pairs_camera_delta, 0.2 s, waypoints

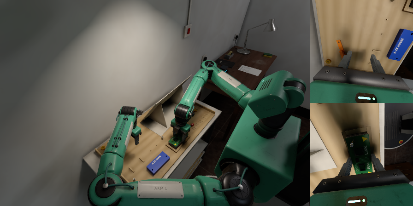R 150 211 1008, -1 79 62, 74 42 -52, 57. L -126 209 917, 0 76 65, 75 43 -50, 57. Camera 882, -1 -76 -65

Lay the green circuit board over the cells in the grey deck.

R: position x=+0 y=+0 z=+0 rotation rx=+0.0 ry=+0.0 rz=-0.1 grip=+12 | L: position x=+0 y=+0 z=+0 rotation rx=+0.0 ry=+0.0 rz=+0.1
